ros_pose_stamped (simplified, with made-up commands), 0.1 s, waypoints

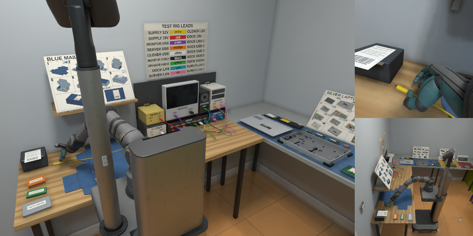R 646 272 31, 9 56 -82, 99 -17 0, 11, tips 14 23 90, 15 57 92, 5 37 62. Base. Camera -630 251 753, 79 -46 -40, -51 -86 -1
pose: {position: {x: 0.6462, y: 0.2723, z: 0.0313}, orientation: {x: -0.730, y: -0.616, z: -0.226, w: 0.192}}
gripper: {position: 0.0115}
thumb: {thumb_x: 0.0145, thumb_y: 0.0226, thumb_z: 0.0905}
index: {index_x: 0.0145, index_y: 0.0568, index_z: 0.0919}
middle: {middle_x: 0.0053, middle_y: 0.0367, middle_z: 0.0620}
base: {forward: 0.0000, left: 0.0000, turn_left: 0.000}

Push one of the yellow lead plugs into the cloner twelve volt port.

pose: {position: {x: 0.6500, y: 0.2725, z: 0.0252}, orientation: {x: -0.730, y: -0.615, z: -0.230, w: 0.192}}
gripper: {position: 0.0106}
thumb: {thumb_x: 0.0145, thumb_y: 0.0224, thumb_z: 0.0906}
index: {index_x: 0.0144, index_y: 0.0564, index_z: 0.0921}
middle: {middle_x: 0.0049, middle_y: 0.0368, middle_z: 0.0614}
base: {forward: -0.0001, left: 0.0003, turn_left: 0.000}
